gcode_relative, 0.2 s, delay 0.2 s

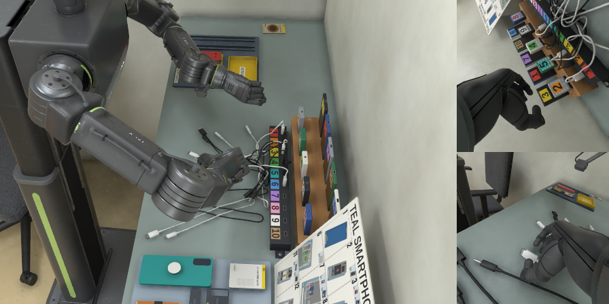R 309 -20 16, -41 -7 -91, -20 98 1, 16, tips 14 19 91, 14 59 91, 6 37 62, -8 34 55, -18 33 50. L 465 180 165, 80 48 -35, -52 85 -1, 13, tips 14 -22 90, 14 -57 91, 5 -36 62, -8 -34 56, -18 -33 50. Base. Camera 492 -991 1109, -7 70 -71, 99 11 0

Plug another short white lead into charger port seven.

T1 G91 G1 X0.9 Y0.6 Z0.3 A6.1 B0.5 C-1.6 S12.6
T1 M100 (thumb) 0.1 0.8 0.0
